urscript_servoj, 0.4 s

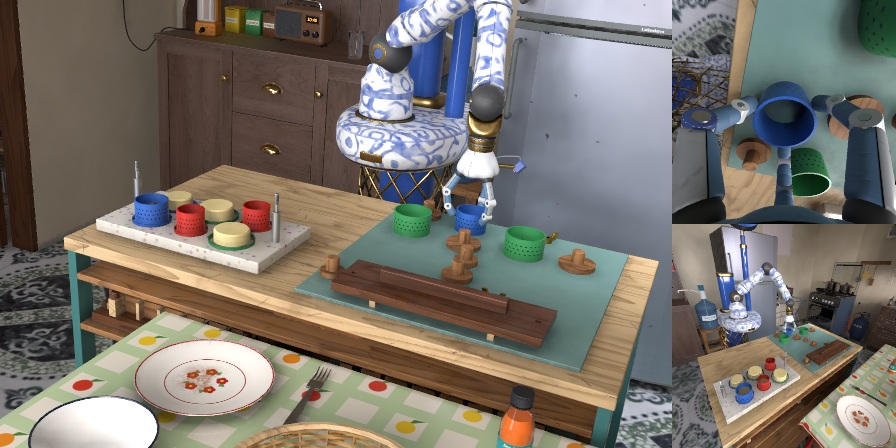R joints -76 46 -33 108 39 38 28, 342 341 50, -1 0 -100, 99 -17 -1, 69, tips 0 -41 146, 37 22 146, -37 21 146. Torso joints 566. Base. Camera 2034 784 698, -84 -39 -38, -44 90 6
servoj([-1.3293, 0.7960, -0.5776, 1.8934, 0.6869, 0.6684, 0.4973])
rq_move(132)
set_thumb([0.000, -0.041, 0.146])
set_index([0.037, 0.022, 0.146])
set_middle([-0.037, 0.021, 0.146])
set_torso([0.566])
set_base([0.000, 0.000, 0.0000])

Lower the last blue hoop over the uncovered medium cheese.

servoj([-1.3490, 0.7934, -0.6035, 1.8946, 0.6998, 0.6842, 0.4883])
rq_move(166)
set_thumb([0.000, -0.022, 0.142])
set_index([0.012, 0.008, 0.139])
set_middle([-0.013, 0.008, 0.139])
set_torso([0.567])
